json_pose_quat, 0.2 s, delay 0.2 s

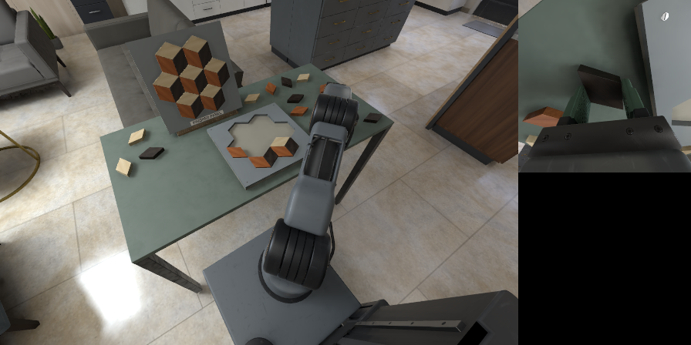R 435 -473 866, 0 0 -100, 26 97 0, 51. Base. Camera 1 128 1530, 48 -31 -82, -54 -84 0
{"arm": {"position": [0.435, -0.473, 0.866], "rotation": [0.002, -0.129, -0.992, -0.001], "gripper": 0.051}, "base": [0.000, 0.000, 0.000]}

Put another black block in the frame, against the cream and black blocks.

{"arm": {"position": [0.443, -0.461, 0.908], "rotation": [0.001, -0.169, -0.986, 0.000], "gripper": 0.048}}
